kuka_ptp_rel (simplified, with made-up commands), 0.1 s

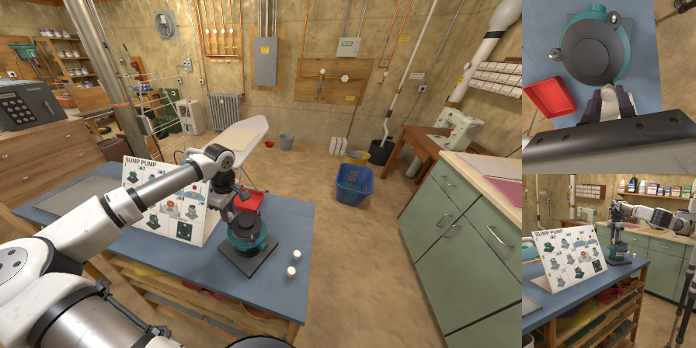R joints -73 100 81 115 77 93 70, 663 107 173, 0 0 -100, -92 40 -1, 27. Torso joints 669. Base. Camera 258 0 628, 82 -1 -57, -1 -100 0

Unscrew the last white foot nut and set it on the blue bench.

PTP_REL {A1 -0.12, A2 1.10, A3 0.70, A4 -0.02, A5 -0.69, A6 -1.05, A7 -12.04}
GRIP(18.5)
